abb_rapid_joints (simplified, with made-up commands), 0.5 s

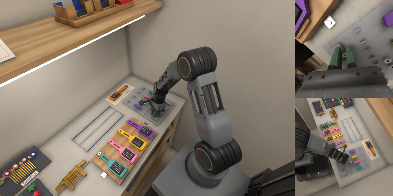R joints 21 36 115 20 39 -108, 433 -103 32, -4 25 -97, 94 -33 -13, 15. Torso joints 493. Base. Camera 89 321 759, 47 -49 -73, -71 -70 1
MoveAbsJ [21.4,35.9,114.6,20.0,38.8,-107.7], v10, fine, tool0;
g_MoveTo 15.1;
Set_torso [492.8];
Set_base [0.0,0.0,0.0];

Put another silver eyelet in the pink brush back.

MoveAbsJ [21.3,34.2,115.0,19.5,40.0,-107.0], v20, fine, tool0;
g_MoveTo 0.0;
